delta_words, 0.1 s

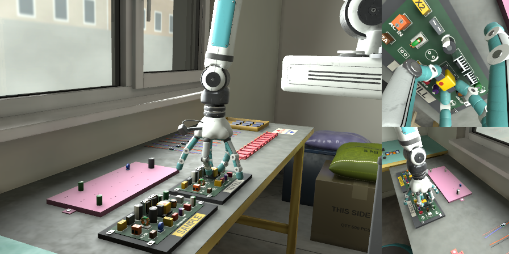R 70 314 1052, 0 100 0, 42 0 91, 31, tips 0 -24 146, 89 -29 145, 14 19 146, -14 19 146, -89 -29 145. Camera 348, 1 18 98, 100 -3 0

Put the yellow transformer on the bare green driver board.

R down 1 away 2 close 15t500513494i500500500m495490495r506489494l500500500
